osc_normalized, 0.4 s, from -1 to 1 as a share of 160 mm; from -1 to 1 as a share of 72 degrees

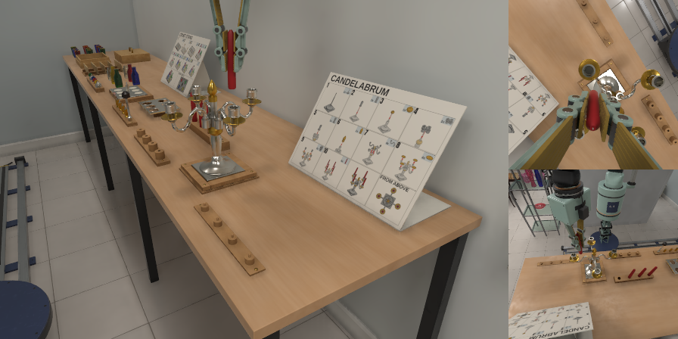R 825 -373 338, 1 5 -100, -74 68 3, 18. Base. Camera 420 -1202 507, 43 78 -45, 87 -49 -2

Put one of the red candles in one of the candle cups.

[-0.105, -0.235, -0.132, 0.005, 0.002, -0.016, 1.00, 0.000, 0.000, 0.000]
